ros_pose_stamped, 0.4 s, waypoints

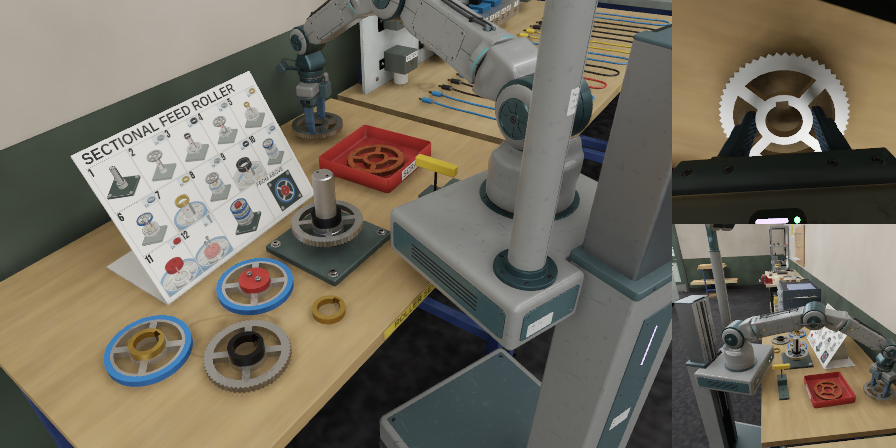R 738 59 30, -1 1 -100, 62 -78 -1, 61. Base. Camera -476 663 682, 71 -37 -59, -51 -86 -7
pose: {position: {x: 0.7385, y: 0.0589, z: 0.0297}, orientation: {x: -0.944, y: -0.331, z: 0.004, w: 0.004}}
gripper: {position: 0.0613}
base: {forward: 0.0000, left: 0.0000, turn_left: 0.000}

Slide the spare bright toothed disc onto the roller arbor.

pose: {position: {x: 0.6678, y: 0.0637, z: 0.0937}, orientation: {x: -0.978, y: -0.209, z: 0.002, w: 0.000}}
gripper: {position: 0.0509}
base: {forward: -0.0001, left: 0.0000, turn_left: 0.000}
